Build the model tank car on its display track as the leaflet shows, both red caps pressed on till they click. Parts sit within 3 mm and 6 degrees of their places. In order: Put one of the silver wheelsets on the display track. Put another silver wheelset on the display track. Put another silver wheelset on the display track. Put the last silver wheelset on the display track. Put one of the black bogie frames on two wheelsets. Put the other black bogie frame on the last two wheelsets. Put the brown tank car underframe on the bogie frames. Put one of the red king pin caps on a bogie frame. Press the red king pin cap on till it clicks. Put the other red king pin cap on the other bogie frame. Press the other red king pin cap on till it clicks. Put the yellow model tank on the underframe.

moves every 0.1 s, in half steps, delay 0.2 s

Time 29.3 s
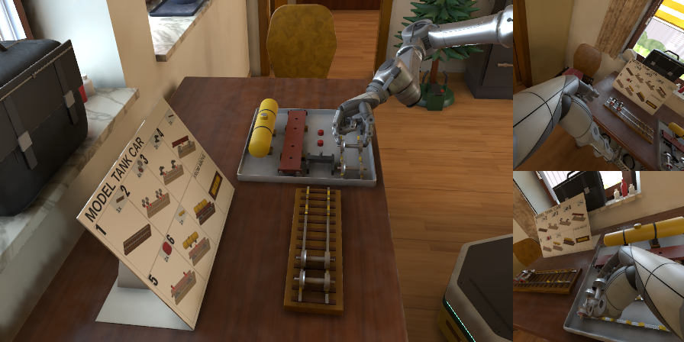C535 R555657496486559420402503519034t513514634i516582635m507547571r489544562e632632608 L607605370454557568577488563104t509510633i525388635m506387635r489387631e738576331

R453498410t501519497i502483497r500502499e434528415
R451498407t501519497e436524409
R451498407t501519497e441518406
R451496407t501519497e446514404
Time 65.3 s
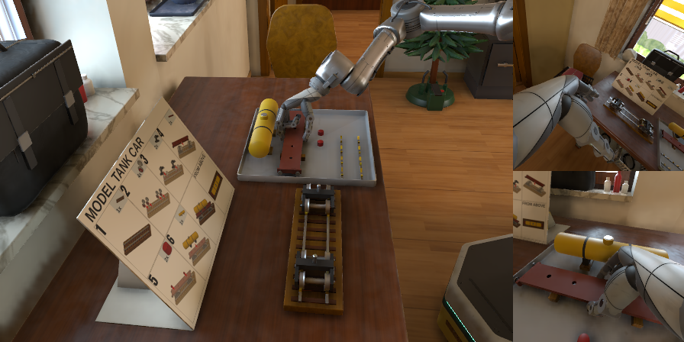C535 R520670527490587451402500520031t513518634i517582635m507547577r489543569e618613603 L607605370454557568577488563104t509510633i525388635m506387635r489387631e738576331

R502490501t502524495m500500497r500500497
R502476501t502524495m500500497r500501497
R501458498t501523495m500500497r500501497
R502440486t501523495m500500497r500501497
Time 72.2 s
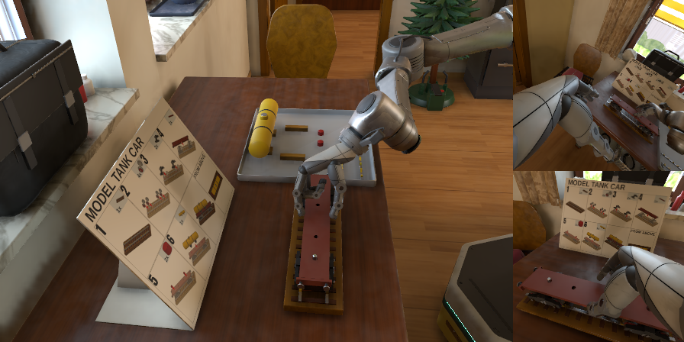C535 R523652423490587452402499520028t513519634i516579636m507547580r489544571e591614524 L607605370454557568577488562104t509510633i525388635m506387635r489387631e738576331

R515500593496500501500t500500499i501494499
R518498604494500500500t500509497i502484496m500500497r500500498
R519498607494498500500t500501500i500499500m500500501r500499500e514504609
R519500608496498501500t500501501i499504501m500500501r500500501e521498609
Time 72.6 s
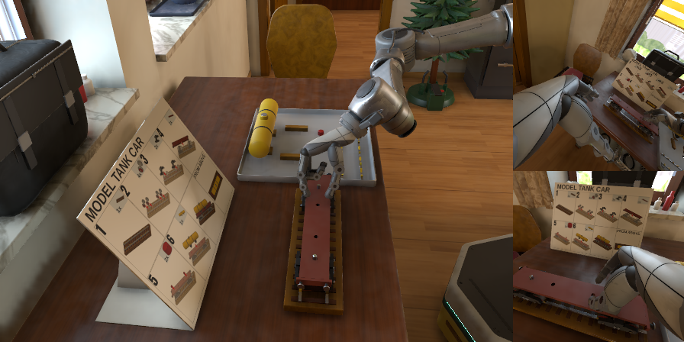C535 R526651439488585449402499520017t515526634i517571635m507547580r489544571e591614540 L607605370454557568577488562104t509510633i525388635m506387635r489387631e738576331

R518500610496498501500t499500501i499502501m500500501r500500501e528504605
R519500608494498500500t500501500i499503500e536506606
R519500608494500500500t500501500e541498603
R518500610494500500500e545494598
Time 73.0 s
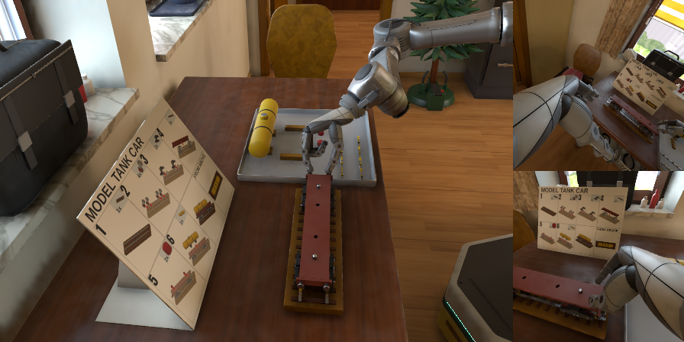C535 R530651462488583446402498519013t515529634i517569635m507547580r489543571e596615564 L607605370454557568577488562104t509510633i525388635m506387635r489387631e738576331

R518500610494498500500e550488595
R518502610494498500500e557488593
R519500608494500500500e561482588
R519500608494500500500
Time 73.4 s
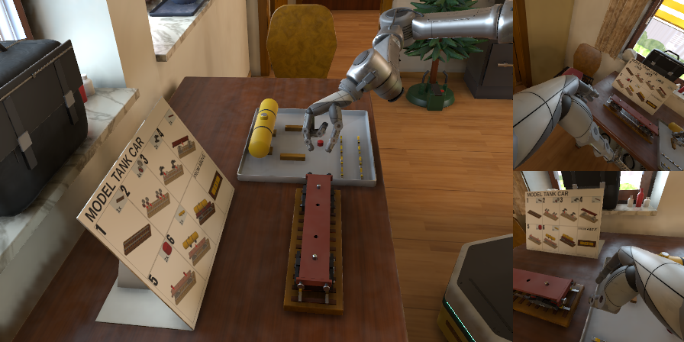C535 R534651488487580441402498519014t515529634i516572635m507547580r489543571e609614591 L607605370454557568577488562104t509510633i525388635m506387635r489387631e738576331

R517498608494498500500
R519500607496498501500
R519500607496500501500
R519500607493500502500e568458557
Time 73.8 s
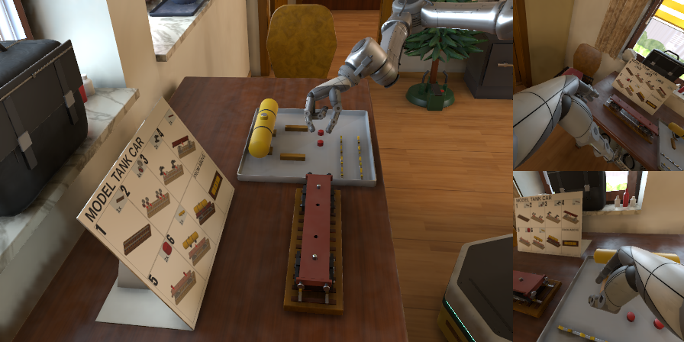C535 R537652508487578438402498519014t515529634i516572635m507547580r489543571e619610604 L607605370454557568577488562104t509510633i525388635m506387635r489387631e738576331

R517500608493498502500e568454551
R516502603494498500500
R516506595496500501500
R514518578496500501500
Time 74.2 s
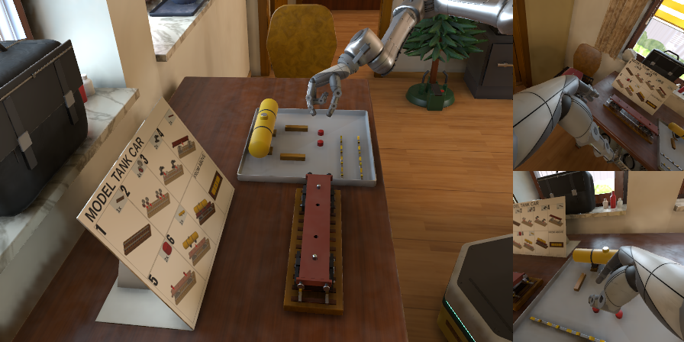C535 R541652533487575435402498518014t515529634i516572635m507547580r489543571e638599619 L607605370454557568577488562104t509510633i525388635m506387635r489387631e738576331

R509532553
R506544529
R503552509
R502550501
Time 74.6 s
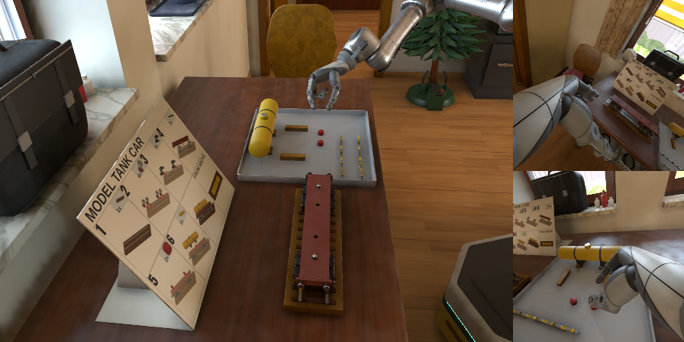C535 R543658545486573433402498518014t515529634i516572635m507547580r489543571e645599623 L607605370454557568577488563104t509510633i525388635m506387635r489387631e738575331

R502542501
R502530501
R502516501
R503506499
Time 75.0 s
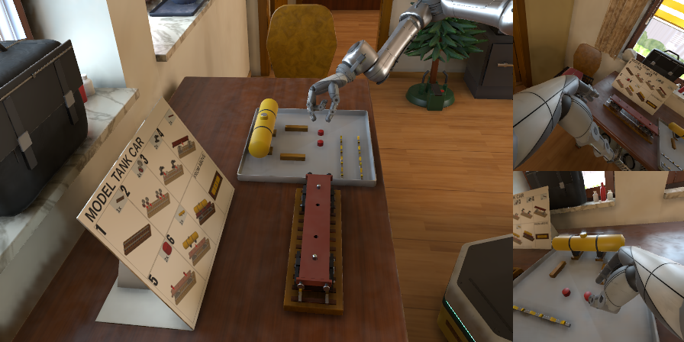C535 R543668546486573433402498518014t515529634i516572635m507547580r489543571e645607623 L607605370454557568577488563104t509510633i525388635m506387635r489387631e738575331

hold
hold
hold
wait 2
R501498498
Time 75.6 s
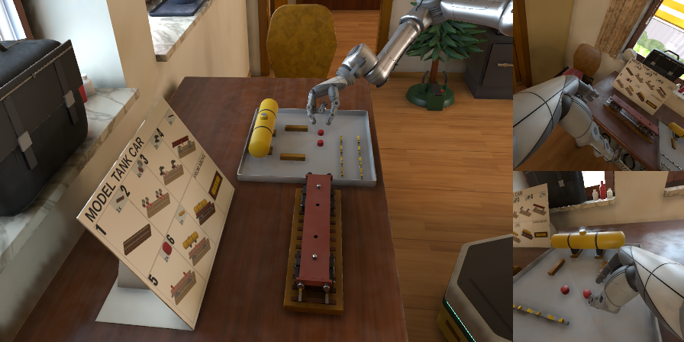C535 R543669545486573433402498518014t515529634i516572635m507547580r489543571e645608622 L607605370454557568577488563104t509510633i525388635m506387635r489387631e738576331

hold
R503500499
hold
hold
R502502494
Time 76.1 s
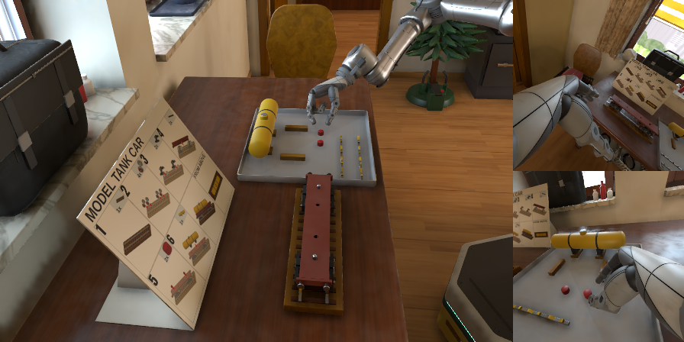C535 R543669545486573433402498518014t515529634i516572635m507547580r489543571e645609622 L607605370454557568577488563104t509510633i525388635m506387635r489387631e738575331

R500508487
R500514481
R498516480t500501500
R500514481t500504500i500496500
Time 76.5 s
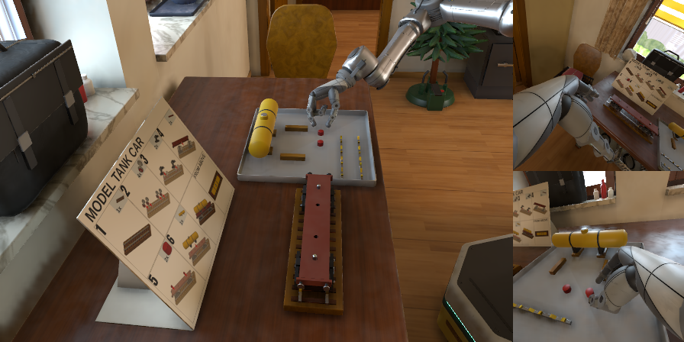C535 R542671543486573433402498518014t515529634i516572635m507547580r489543571e644612622 L607605370454557568577488563104t509510633i525388635m506387635r489387631e738575331

R500510485
R501506490t500504500i500496500
Rt500503500i500496500m500500501
Rt500503500i500496500
